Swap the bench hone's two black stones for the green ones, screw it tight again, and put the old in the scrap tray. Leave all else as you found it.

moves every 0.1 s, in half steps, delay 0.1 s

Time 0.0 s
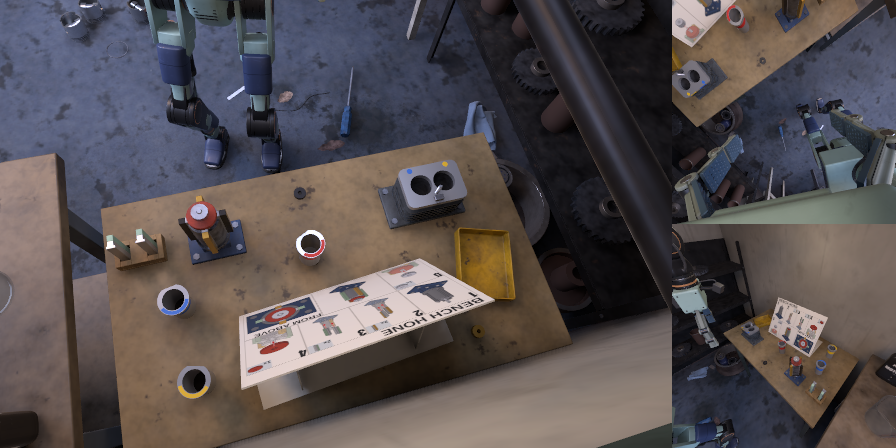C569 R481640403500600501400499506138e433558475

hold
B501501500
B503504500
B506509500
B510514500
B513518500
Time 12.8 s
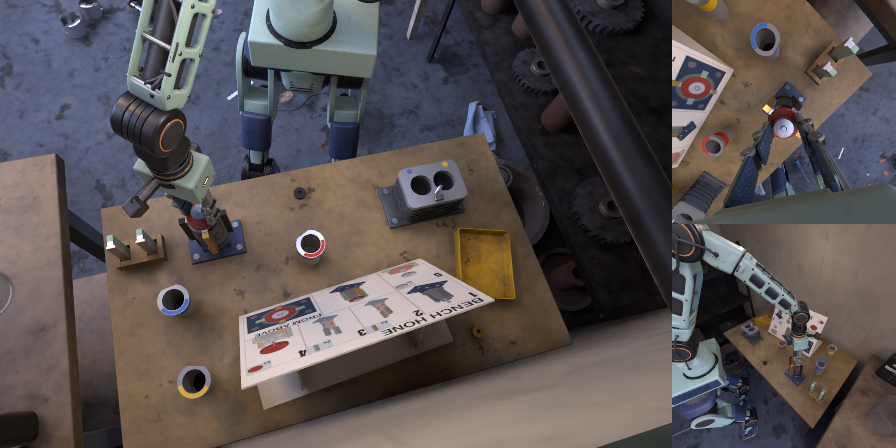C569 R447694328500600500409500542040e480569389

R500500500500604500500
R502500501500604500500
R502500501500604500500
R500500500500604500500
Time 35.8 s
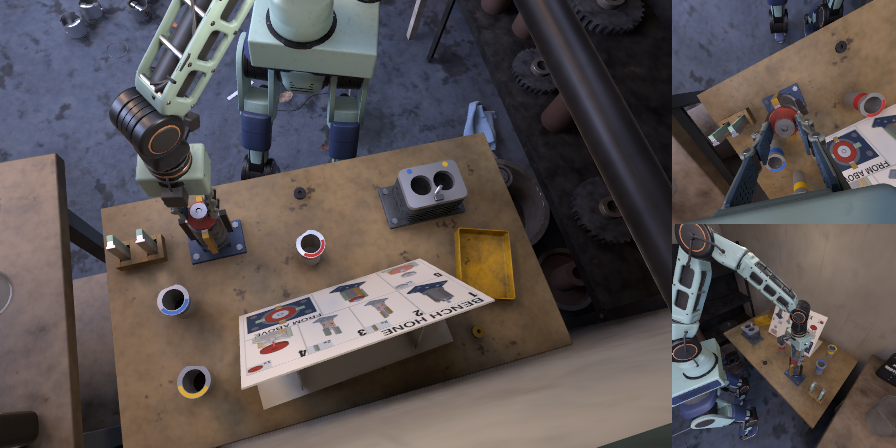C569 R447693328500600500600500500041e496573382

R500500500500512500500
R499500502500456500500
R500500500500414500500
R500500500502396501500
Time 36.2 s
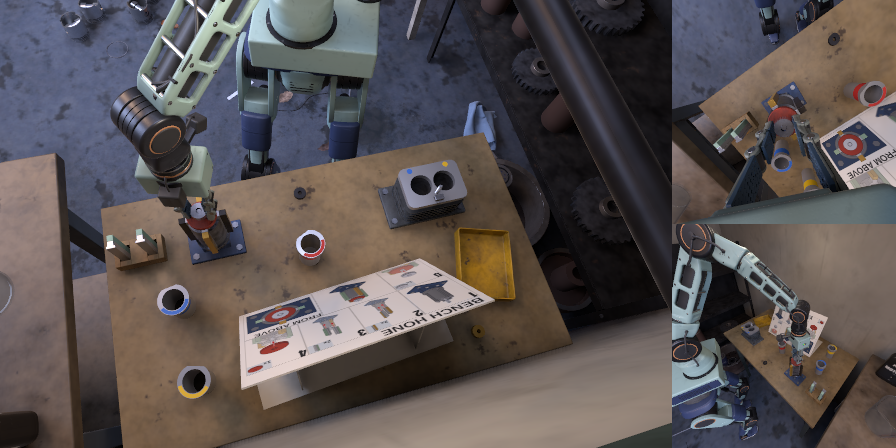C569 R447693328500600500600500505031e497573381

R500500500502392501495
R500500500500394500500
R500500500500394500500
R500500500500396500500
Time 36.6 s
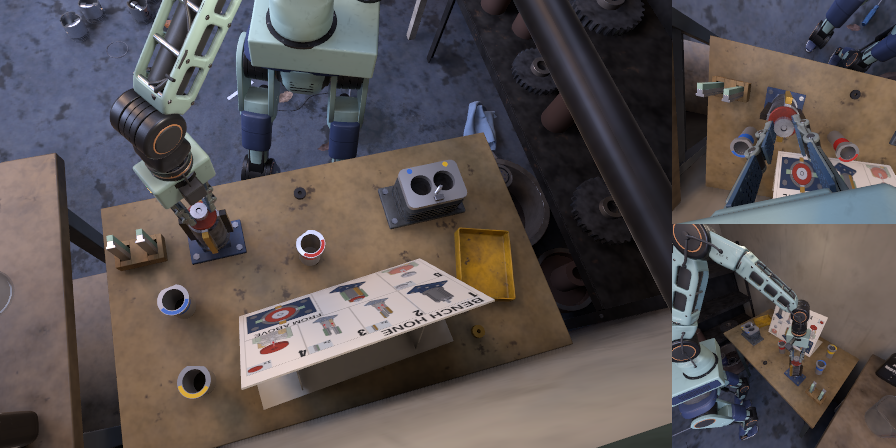C569 R447693328500600500567500575030e491571384

R500500500500394500500
R500498500500394500500
R500498500500394500500
R500498500500394500500
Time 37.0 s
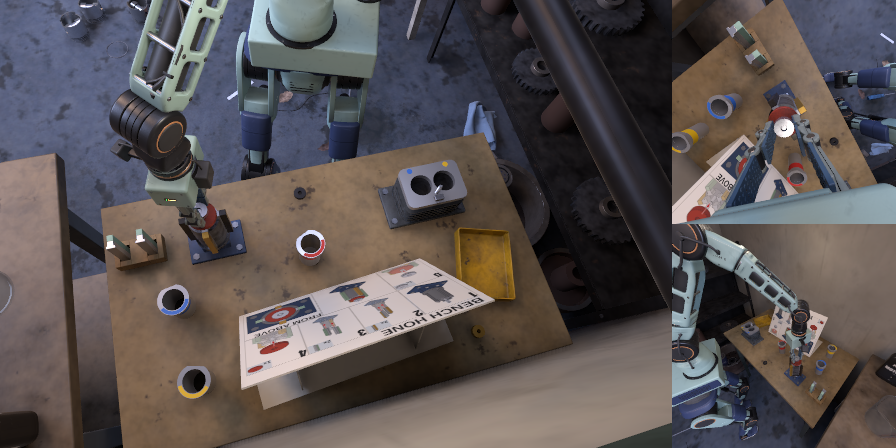C569 R447693328500600500494500600030e485570387

R498498499500394500500
R498498499500396500500
R498498499499396502500
R498498499499394502500
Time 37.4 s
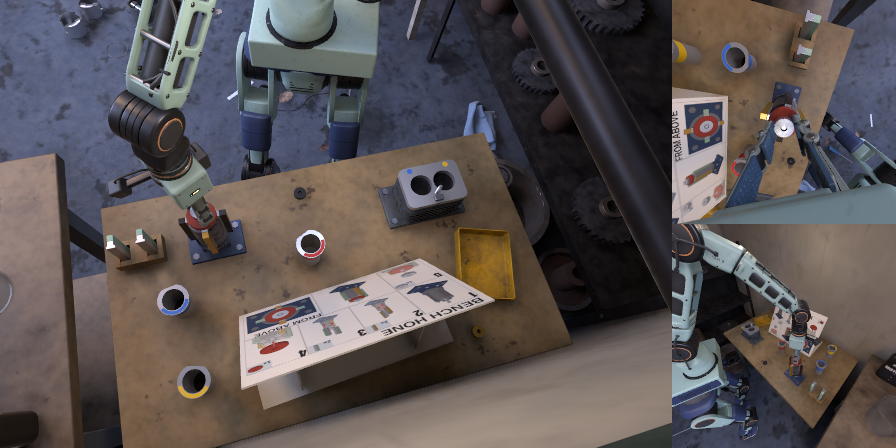C569 R447693328500600500424500566030e480569389

R498498499500394500500
R498498499502396501500
R498498499501396503500
R499498502499394502500
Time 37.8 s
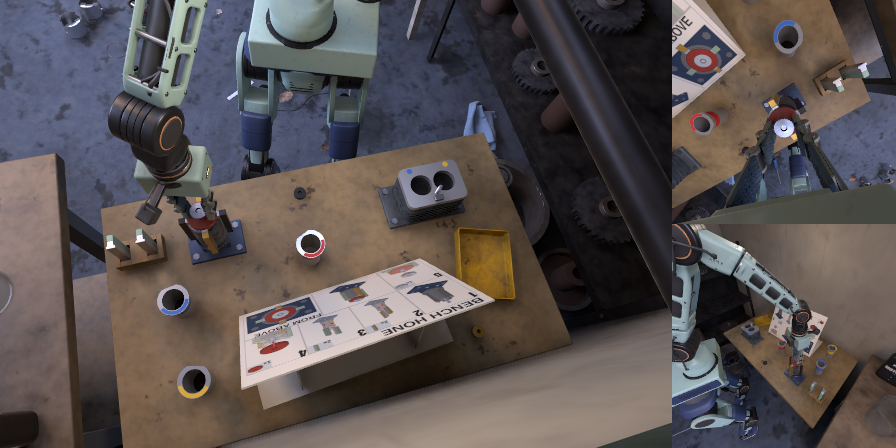C569 R447693328500600501400500493030e476569391

R499500502500400500500
R498498499500436500500
R498496499
hold
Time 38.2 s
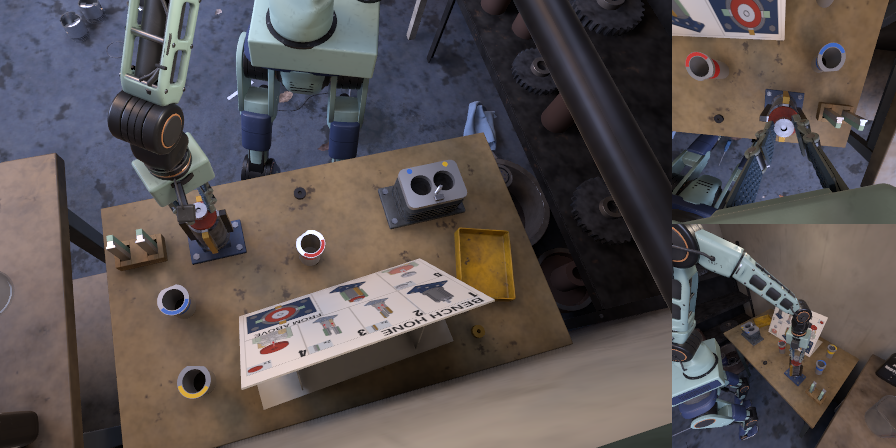C569 R447693328500600500421500439030e472569393

R500496500
hold
hold
R500488500
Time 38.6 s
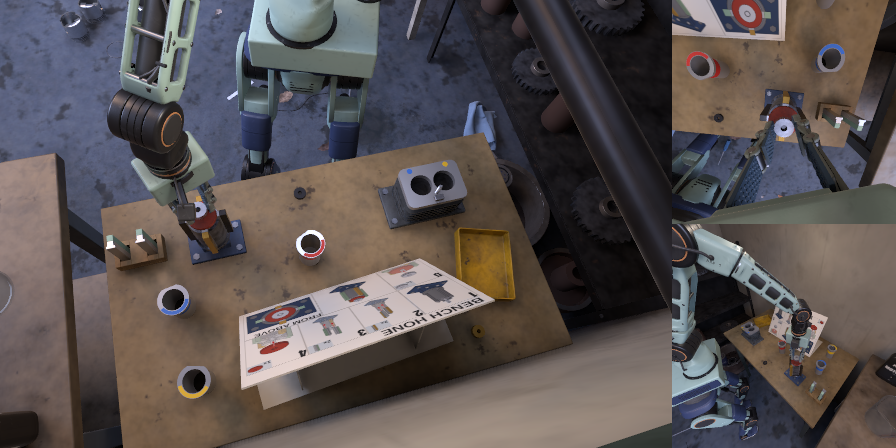C569 R447692328500600500420500440030e472568393

R500474500
R501468498500502500500
R509474494500506500500
R525490481500514500500
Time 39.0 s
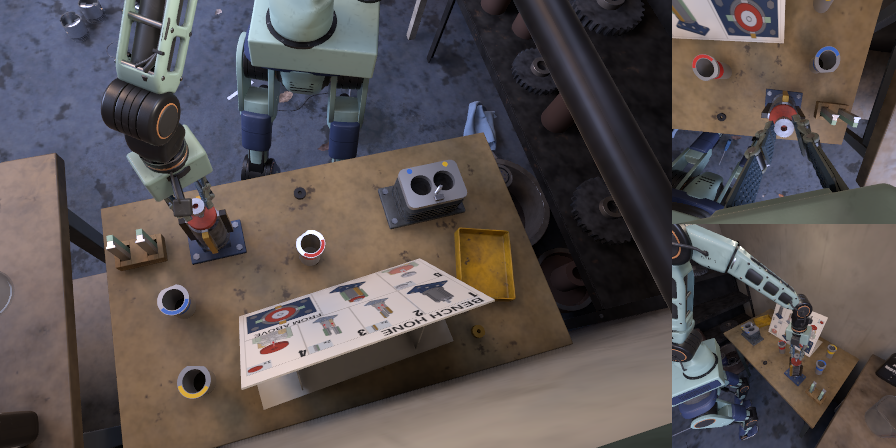C569 R448687328500600500420500441030e473567395

R543506468500522500500
R559522455500528500500
R569536447500532500500
R566548448498534499500
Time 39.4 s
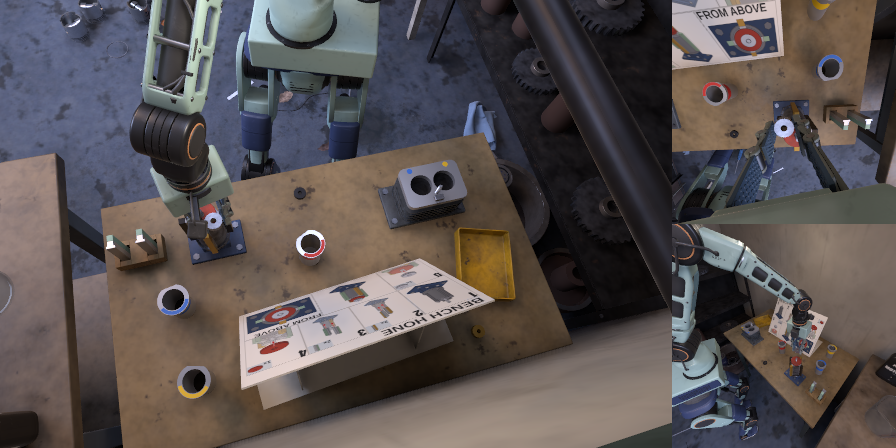C569 R457689320499600500410500455030e476569391

R560562453499534497500
R545574465498534499500
R532584473498536499500
R521592483498536499500
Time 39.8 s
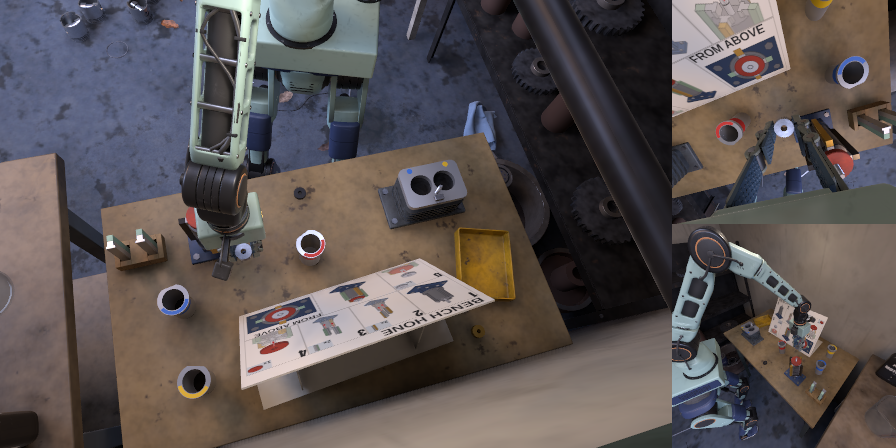C569 R469703311500600501402500480030e480576378

R511596491498534499500
R505592496497530501500
R502584501498526499500
R501566503500520500500
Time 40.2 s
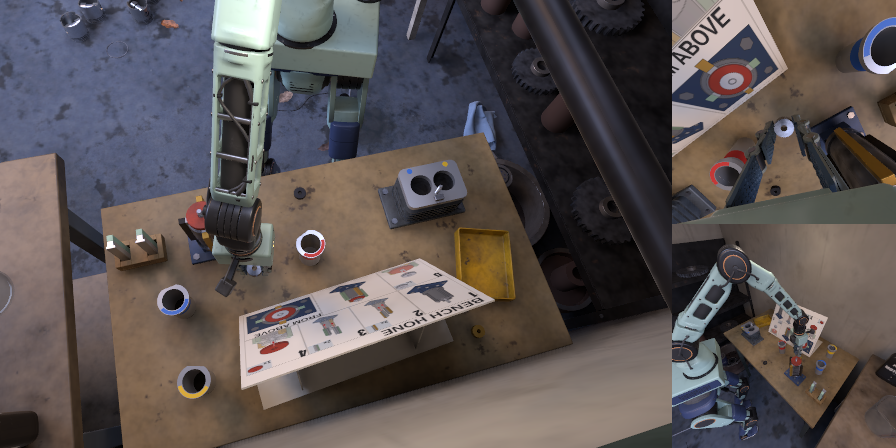C569 R471724309500600500400500505030e482586367

R498548499500514500500
R500536500
R500532500
R500524500
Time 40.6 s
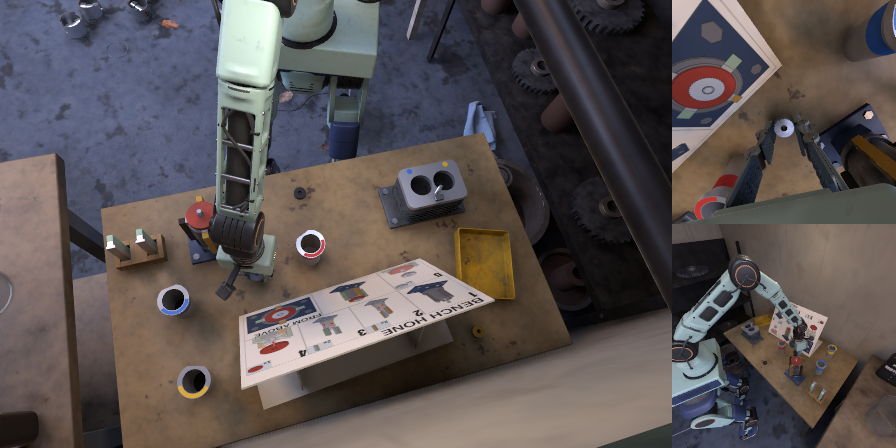C569 R471734309500600501401500513030e482593361

R500516500
hold
R500504500500502500500
R500504500
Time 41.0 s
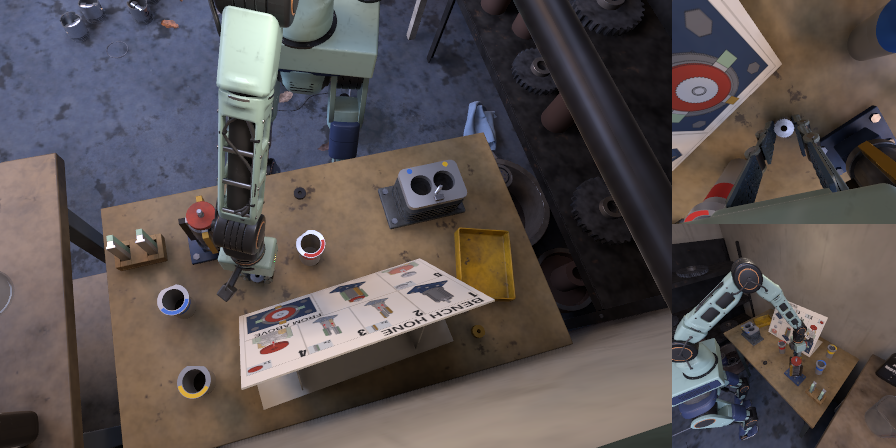C569 R471737309500600500401500513030e482596359

hold
R500504500500500500512
hold
R500502500
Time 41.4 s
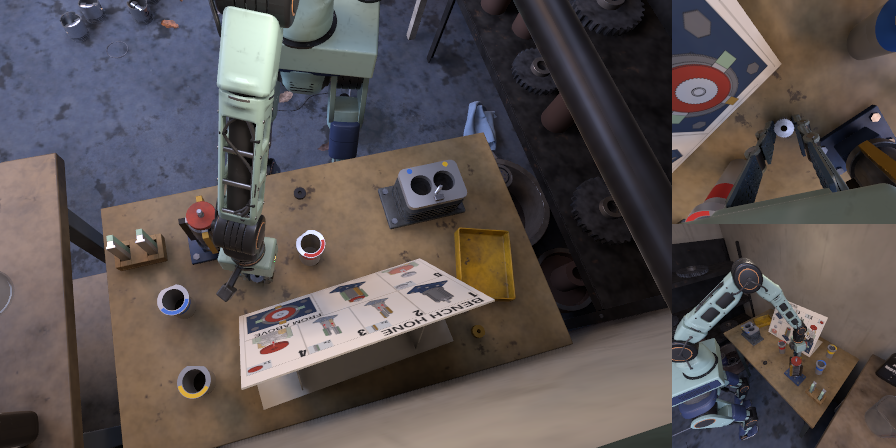C569 R471737309500600500401500514032e482596359

hold
R501498503
R501486503
R500470500500500500531
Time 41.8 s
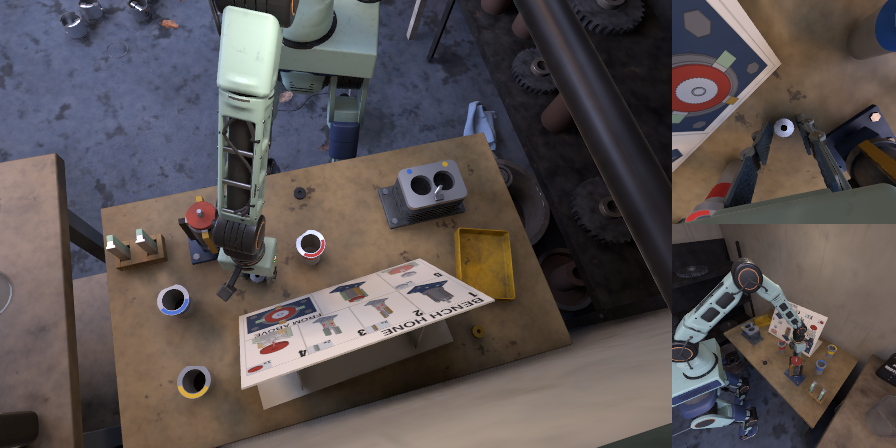C569 R471736309500600500401500514043e482596359

R500452500500502500500
R500438500500504500500
R500420500500508500500
R497404501500512500500
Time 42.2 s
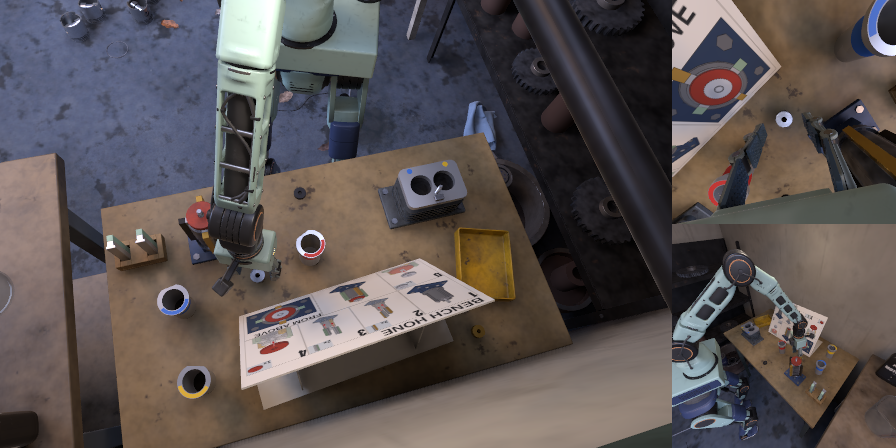C569 R471725309500600500401500516071e483589364

R494396506500516500500
R488396511502516501500
R475398519503516499500
R462404528501516498500
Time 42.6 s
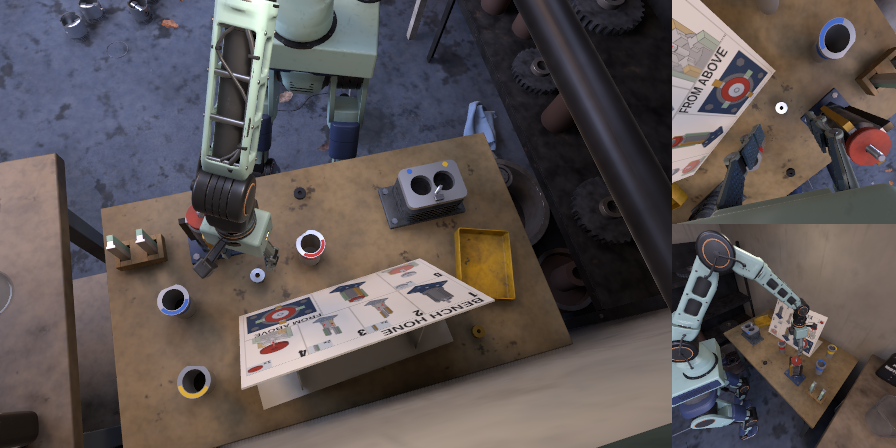C569 R469703311499600500404500527073e485578375

R450418539500516500500
R439428546502516501500
R431446553503516499500
R431462553503516499500
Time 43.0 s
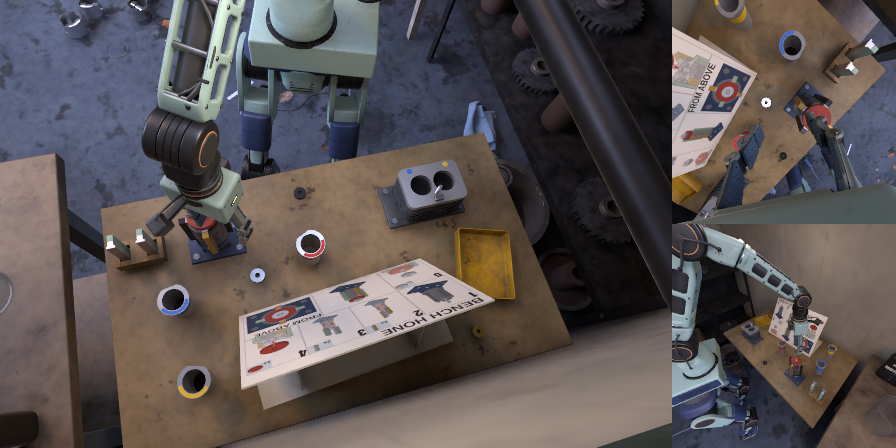C569 R458686320500600499408500538073e484569388

R444490545502516501500
R461516530500514500500
R481530514500508500500
R492530504502504501500
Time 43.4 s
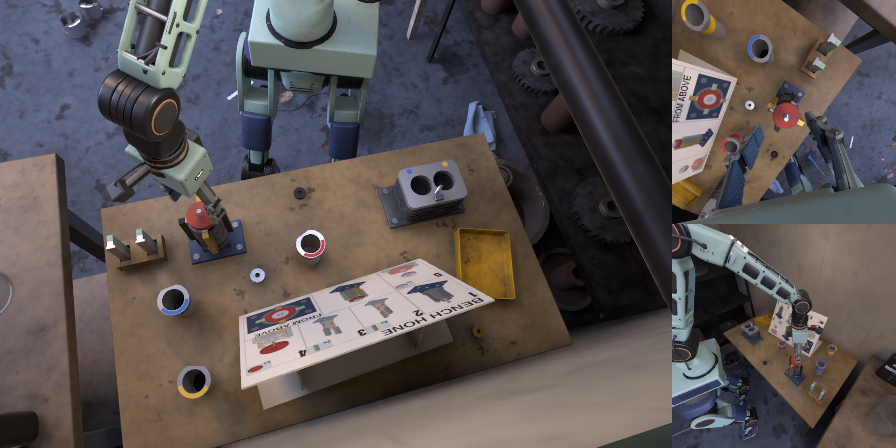C569 R448685328500600500412501548073e481566394

R500520500
R501510498
R500504500
R500502500
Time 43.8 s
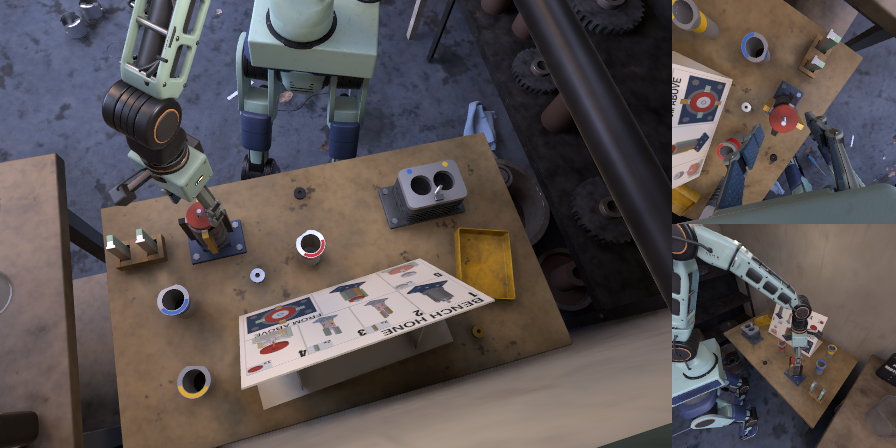C569 R447688328500600500413500549073e480568392

hold
hold
R500508500
R500518500
R502530501
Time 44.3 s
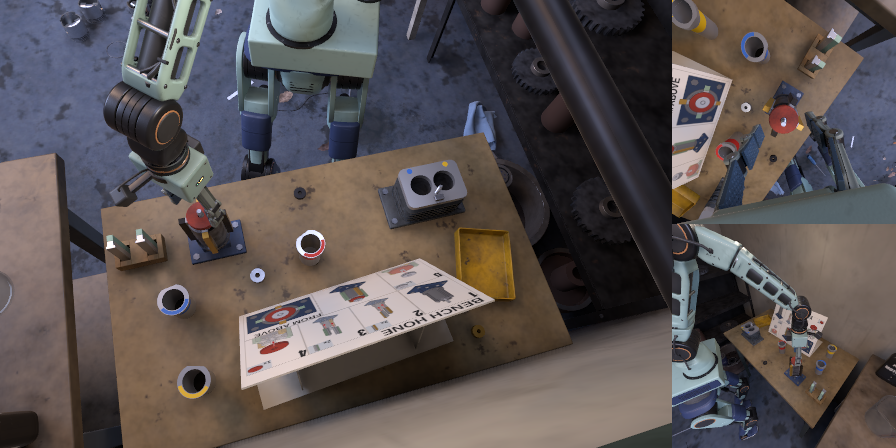C569 R447690328500600500413500549073e480568391

R502536501
R501532498
R501522498
R500510500
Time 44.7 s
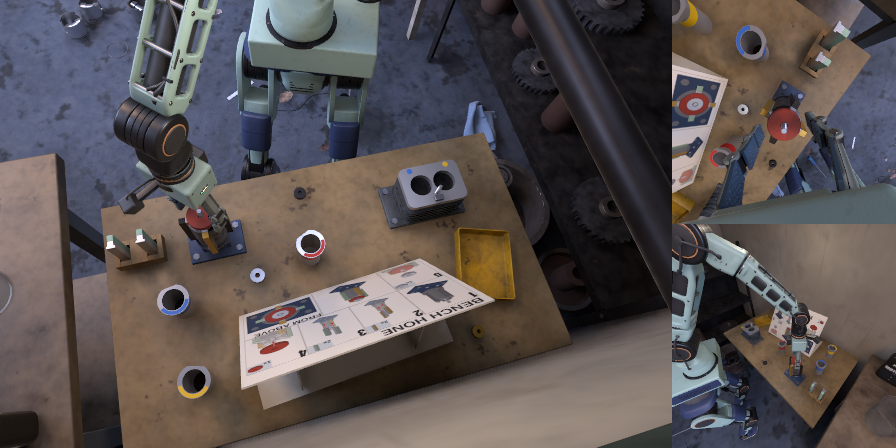C569 R447697328500600500413500549073e479570388

hold
hold
R500500500500500500474
hold
hold
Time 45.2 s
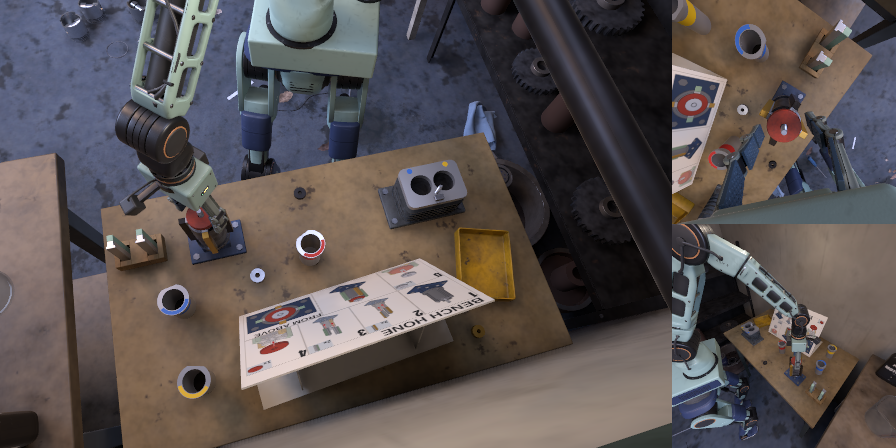C569 R447697328500600500413500549073e479570387

hold
hold
hold
hold
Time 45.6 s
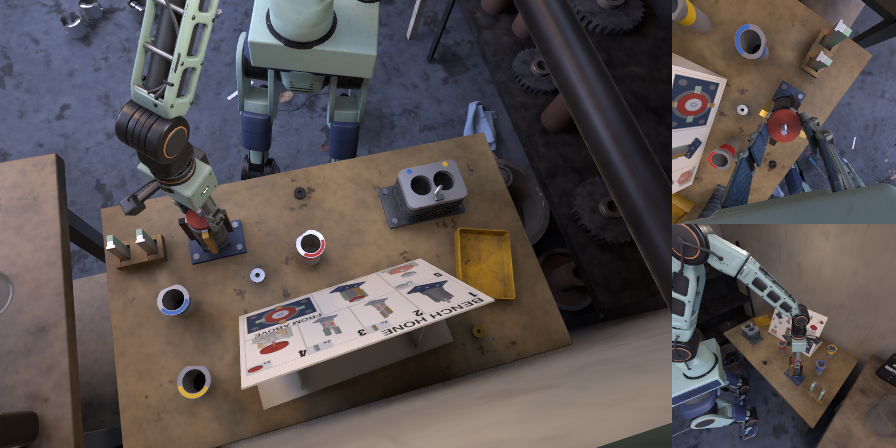C569 R447697328500600500413500549055e479570387

R500500500500500500490
hold
hold
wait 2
R500484500
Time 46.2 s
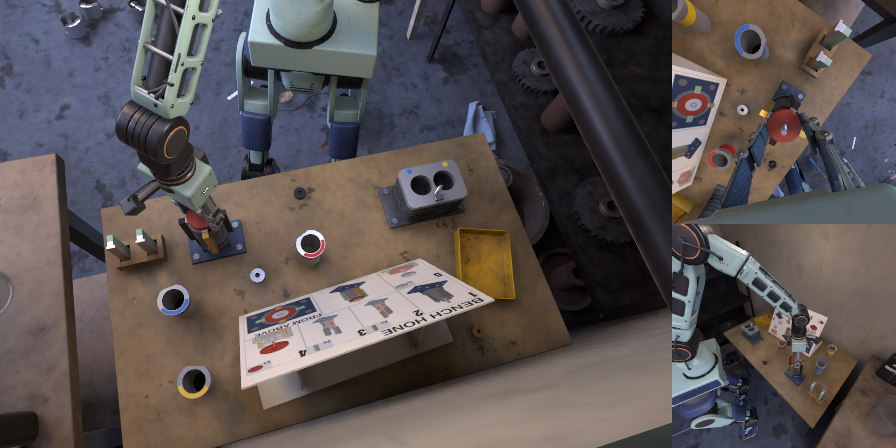C569 R447697328500600500413500549055e479570387

R500468500
R500452500
R502444501500502500500
R508448506500508500500
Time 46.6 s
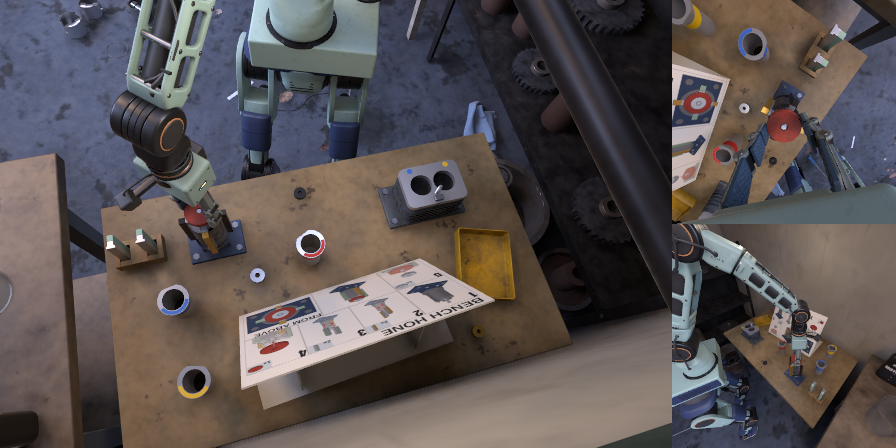C569 R447691328500600500413500549055e480568390

R521462512500516500500
R546490521500524500500
R568516531500528500500
R581540537501530498500
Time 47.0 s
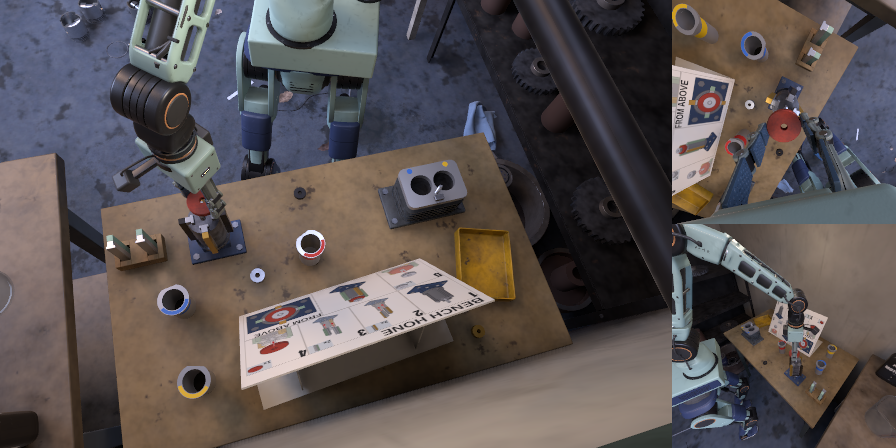C569 R453684331500600500419500558055e483565397

R579556536499528497500
R570574532501528498500
R559586527501530498500
R543598519501530498500
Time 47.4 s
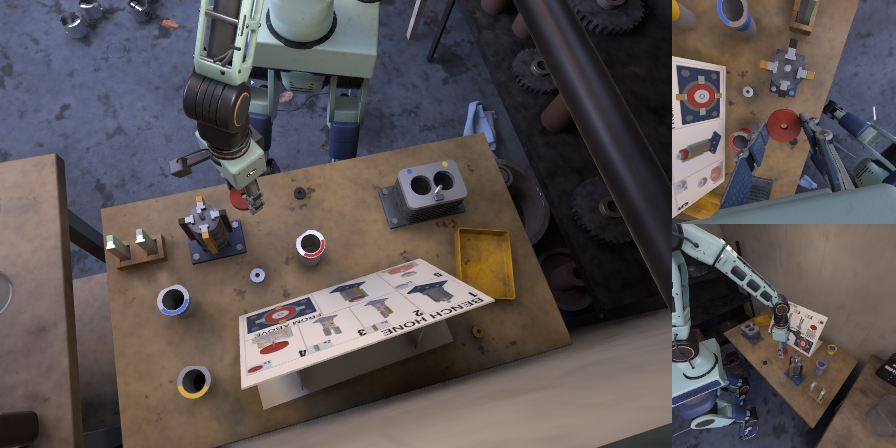C569 R469696338500600500433500575055e488564398

R526602512498528499500
R514606507498526499500
R505600503498524499500
R502582501498522499500
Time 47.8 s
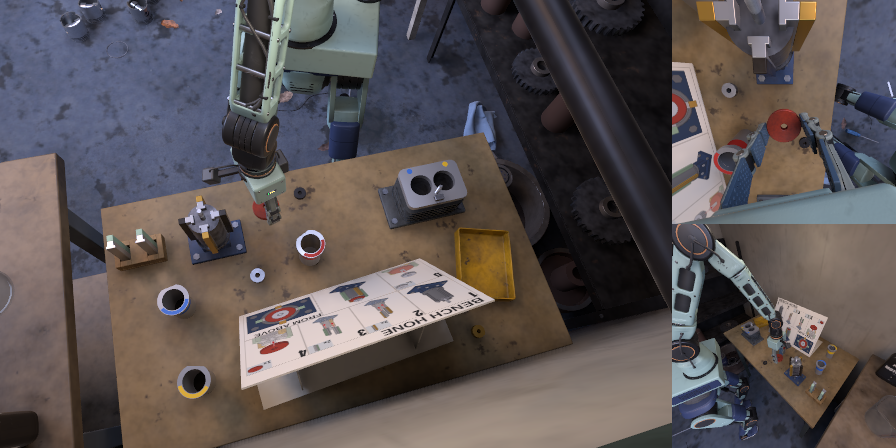C569 R475718341500600500451500587055e490572383

R500564500498516499500
R500548500500508500500
R500538500
R501526498
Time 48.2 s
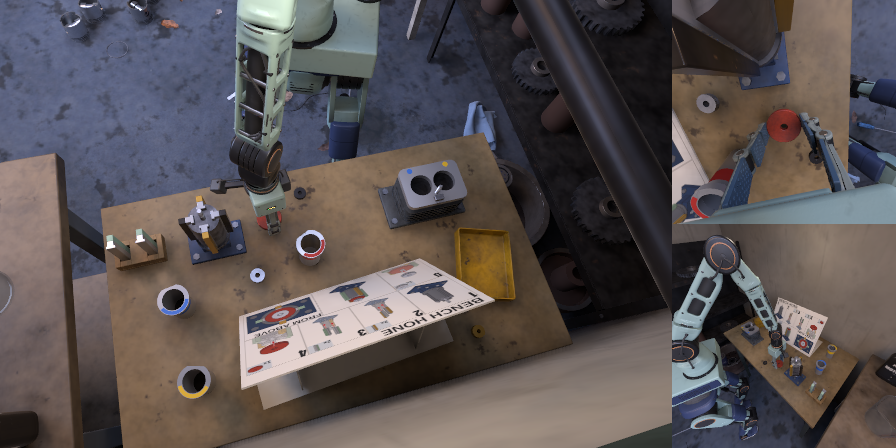C569 R476733342500600500462500593055e488582371

R500518500
hold
R499508502
hold
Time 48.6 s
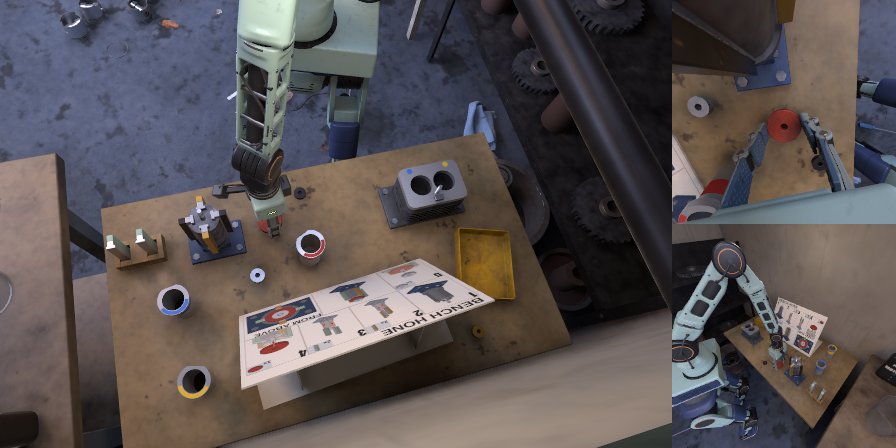C569 R476737341500600501462499593055e487584368

hold
R500508500498500499512
hold
R499506502
R499500502
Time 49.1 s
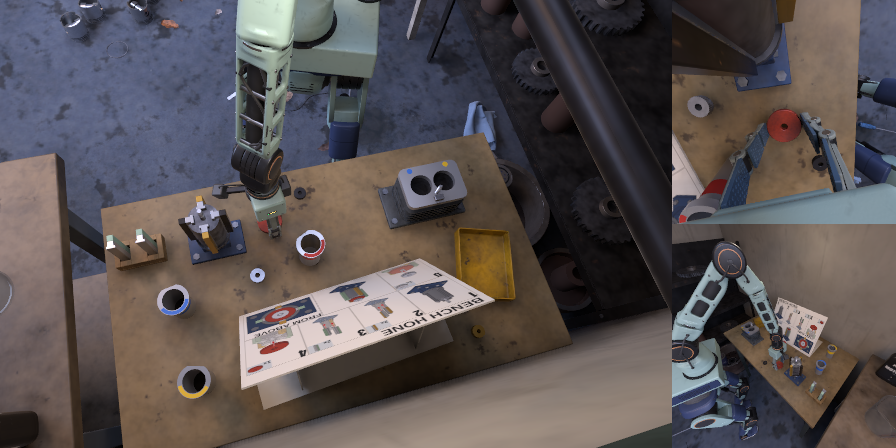C569 R476737341500600500462500593065e487584368

R499488502
R499472502500500500465
R494446498500502500500
R487424494500504500500
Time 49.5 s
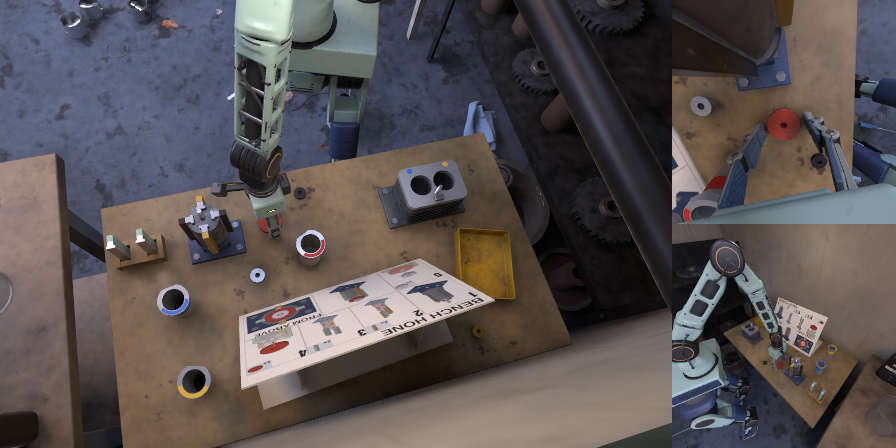C569 R476734341500600500462500593065e487582370

R478410486500506500500
R469406482502506501500
R462406477502506501500
R456408476500506500500
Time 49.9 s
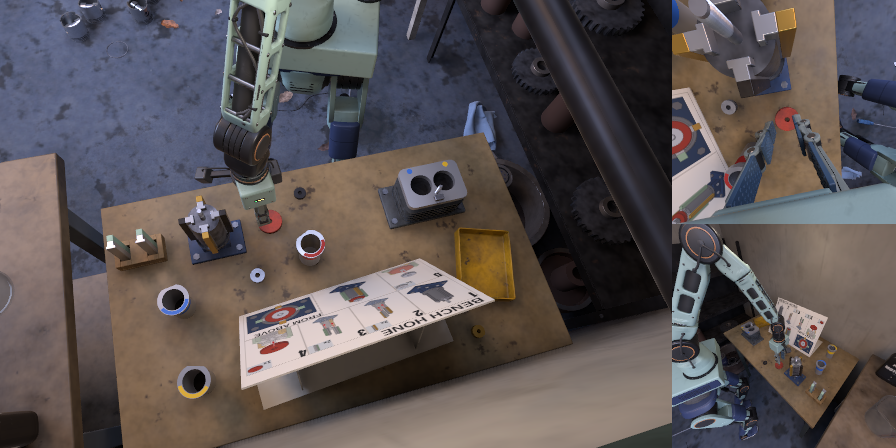C569 R471716339500600500466500594032e490572382

R456412476500506500500
R456416476502506501500
R462432477502506501500
R469454482502506501500
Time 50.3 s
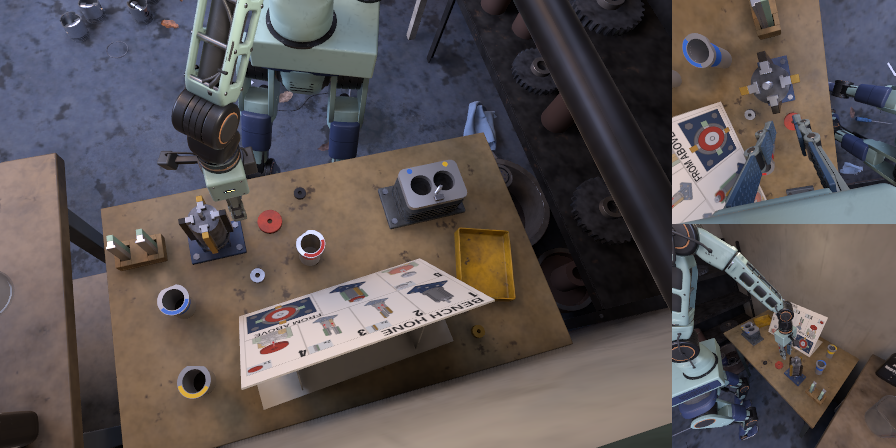C569 R462697334500600499470501595032e489567392

R481486490
R493512496500502500500
R498518499
R500510500
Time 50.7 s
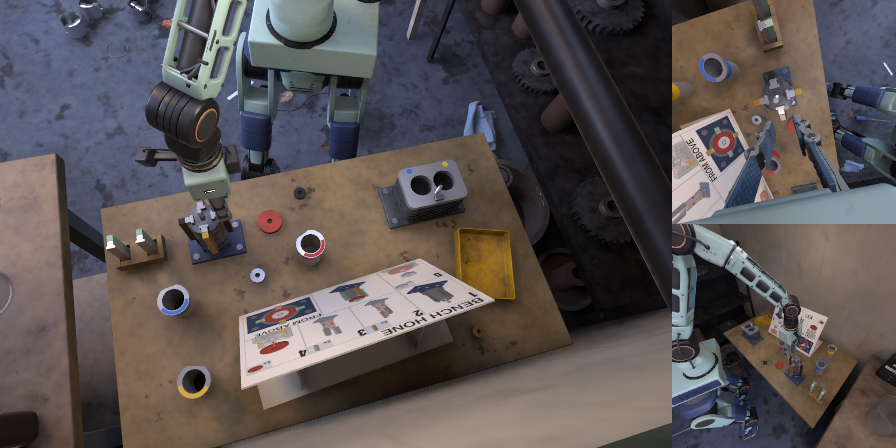C569 R458692331500600500473500596032e488567392

R500504500
hold
hold
hold
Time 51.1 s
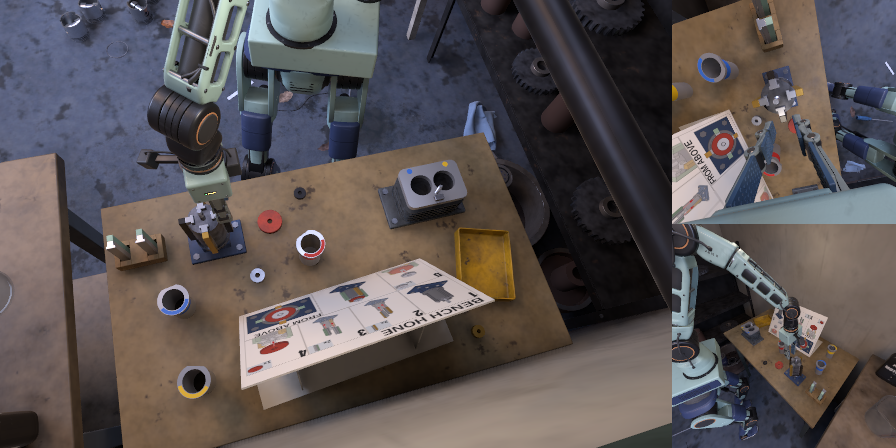C569 R458694331500600500473500596032e488567391

R500508500
R500518500
R501532498
R501538498
R500534500
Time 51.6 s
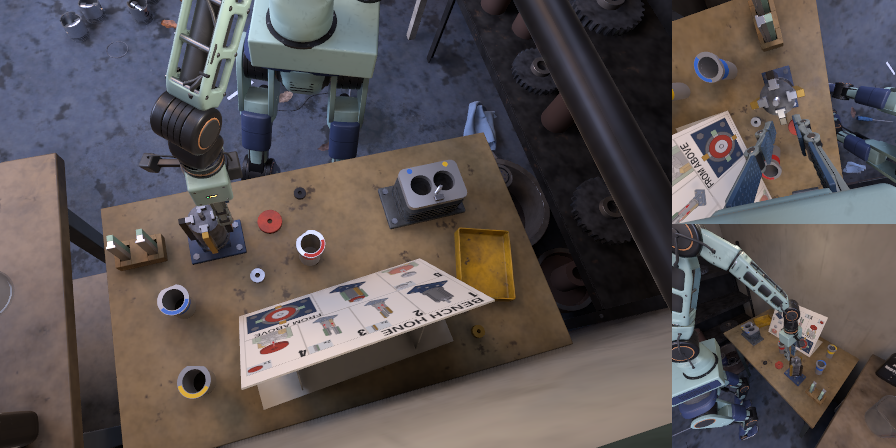C569 R458698331500600500473500596032e488568389

R499522502
R499510502
hold
hold
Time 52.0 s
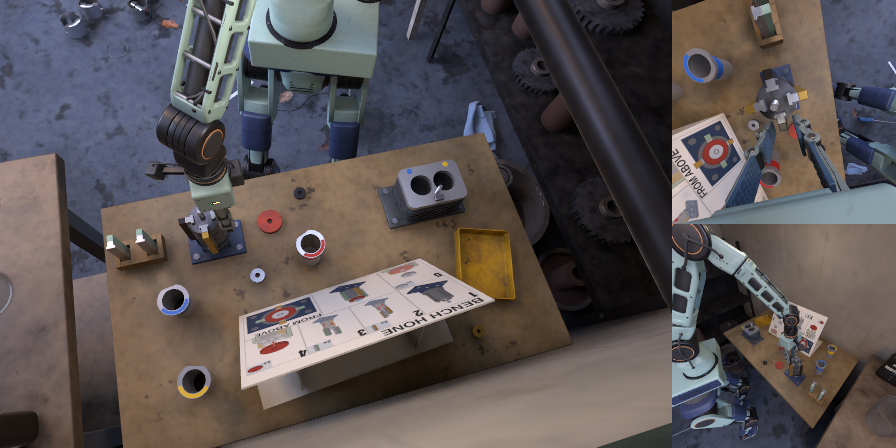C569 R458703331500600500473500596032e487570386

R501500498500500500468
hold
R500500500
hold
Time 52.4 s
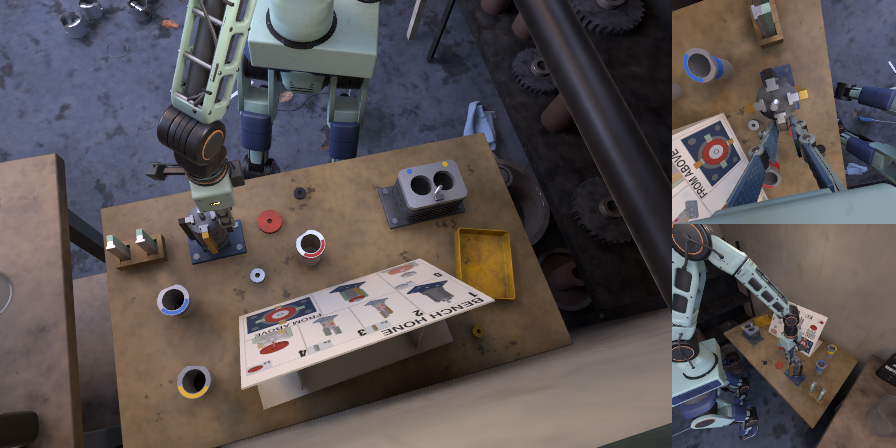C569 R458703331500600500473500596016e487570385

hold
hold
hold
hold
R500486500
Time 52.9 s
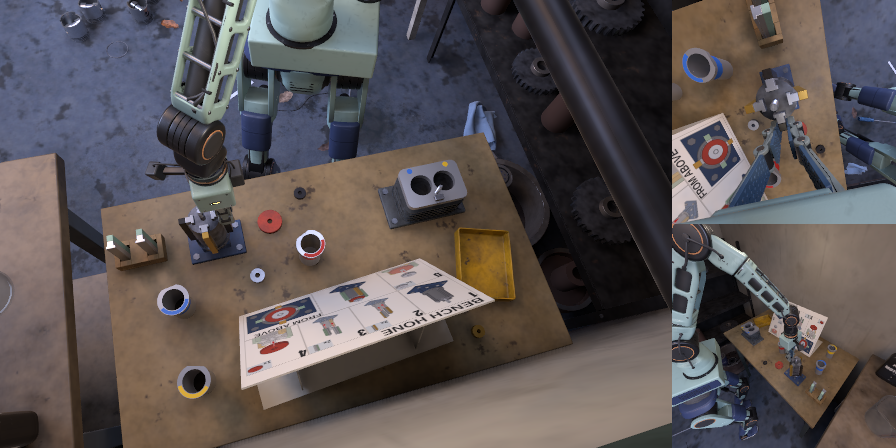C569 R458703331500600500473500596011e487570385

R500468500
R500442500
R500422500
R500412500
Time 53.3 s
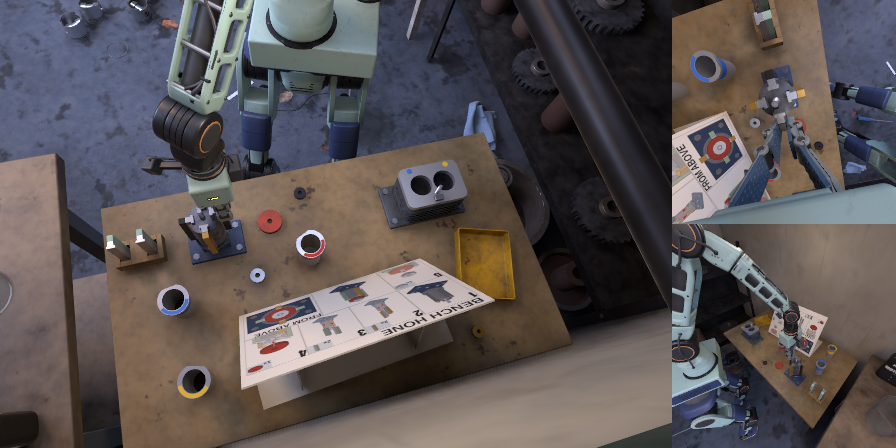C569 R458696331500600500473500596011e488568390

R500414500
R500428500
R500444500500496500500
R499450497502490501500
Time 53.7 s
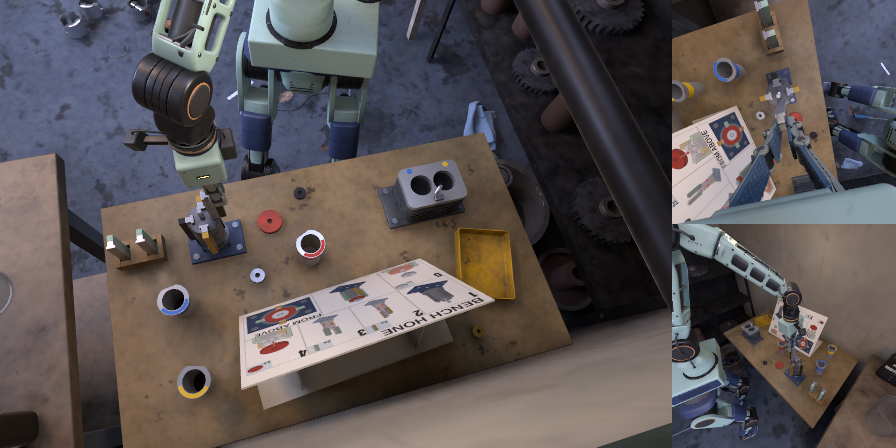C569 R458679331500600500473500596011e489563400

R499450490500482500500
R498454477500472500500
R495466461500468500500
R492492440502466501500
